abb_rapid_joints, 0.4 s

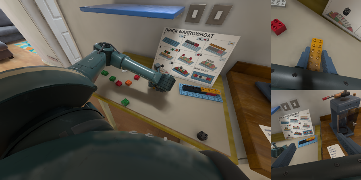R joints 49 76 17 138 -86 86 39, 346 -274 388, 87 33 -38, 34 -94 -5, 110. L joints 83 41 -101 115 -145 101 117, 503 246 28, 56 50 -66, 66 -75 -1, 30. Torso joints 355. Base. Head 41 47. Camera 89 52 422, 51 45 -73, 66 -75 0
T_ROB_R: MoveAbsJ [48.6,75.6,17.2,138.4,-86.2,86.1,38.8], vmax, fine, tool0;
T_ROB_R: g_MoveTo 110.0;
T_ROB_L: MoveAbsJ [82.5,41.3,-101.5,114.6,-145.2,101.0,117.0], vmax, fine, tool0;
T_ROB_L: g_MoveTo 30.4;
Set_torso [354.7];
Set_base [0.0,0.0,0.0];
Set_head [41.2,46.9];

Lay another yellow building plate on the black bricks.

T_ROB_R: MoveAbsJ [48.6,75.6,17.1,138.4,-86.2,86.0,38.8], vmax, fine, tool0;
T_ROB_L: MoveAbsJ [85.5,42.6,-99.6,116.9,-143.1,100.9,112.8], vmax, fine, tool0;
T_ROB_L: g_MoveTo 0.4;
Set_base [-0.1,0.1,0.0];
Set_head [41.0,46.9];
